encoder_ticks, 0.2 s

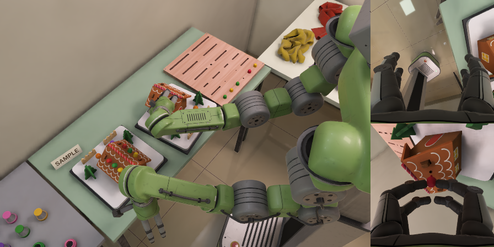R joints -34 18 50 30 -10 -127 -3, 608 -91 130, 34 -75 -57, 44 66 -61, 12, tips 18 -15 130, 18 13 130, -18 10 129, -18 -10 129. L joints 20 -20 90 46 110 159 -133, 460 338 135, 0 0 -100, 74 -67 0, 126, tips 18 74 147, 18 -74 147, -18 -74 147, -18 74 147. Torso joints 716. Base. Camera 236 586 1100, 21 -52 -83, -92 -38 0
1666,2256,2612,2384,1931,599,2013,12,18,-15,130,18,13,130,-18,10,129,-18,-10,129,2280,1825,3077,2572,3301,3863,539,126,18,74,147,18,-74,147,-18,-74,147,-18,74,147,716,0,0,2048

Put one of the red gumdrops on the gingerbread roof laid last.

1667,2252,2615,2386,1931,599,2011,0,18,-14,129,18,9,129,-18,11,129,-18,-10,129,2279,1825,3077,2572,3300,3863,539,126,18,74,147,18,-74,147,-18,-74,147,-18,74,147,716,0,0,2048
